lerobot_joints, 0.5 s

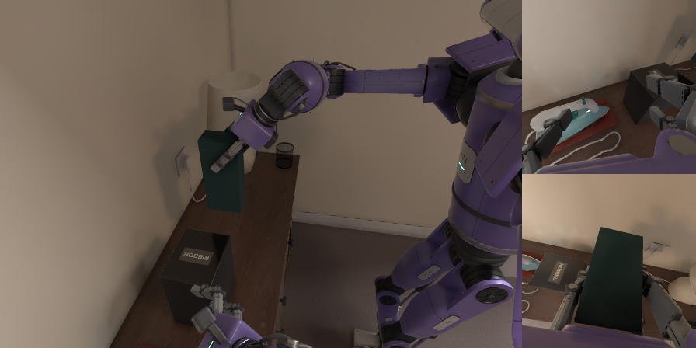R joints 90 28 -55 91 -137 96 72, 656 86 402, 65 0 -76, -1 -100 0, 54. L joints 19 62 7 86 -91 51 -20, 628 468 280, 77 -34 -54, -28 -94 20, 128. Torso joints 536. Camera 441 689 832, 15 -78 -61, -98 -18 -1
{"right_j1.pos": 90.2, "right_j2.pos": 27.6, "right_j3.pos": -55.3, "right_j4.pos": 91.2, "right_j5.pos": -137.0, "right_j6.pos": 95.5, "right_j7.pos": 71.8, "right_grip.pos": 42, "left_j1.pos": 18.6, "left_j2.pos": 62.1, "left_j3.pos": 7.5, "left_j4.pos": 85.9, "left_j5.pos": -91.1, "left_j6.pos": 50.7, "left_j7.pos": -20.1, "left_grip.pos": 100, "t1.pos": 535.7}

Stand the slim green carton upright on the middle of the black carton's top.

{"right_j1.pos": 92.1, "right_j2.pos": 23.7, "right_j3.pos": -56.1, "right_j4.pos": 86.4, "right_j5.pos": -137.7, "right_j6.pos": 95.0, "right_j7.pos": 72.1, "right_grip.pos": 40, "left_j1.pos": 18.6, "left_j2.pos": 62.0, "left_j3.pos": 7.5, "left_j4.pos": 85.7, "left_j5.pos": -91.0, "left_j6.pos": 50.8, "left_j7.pos": -20.3, "left_grip.pos": 100, "t1.pos": 535.8}
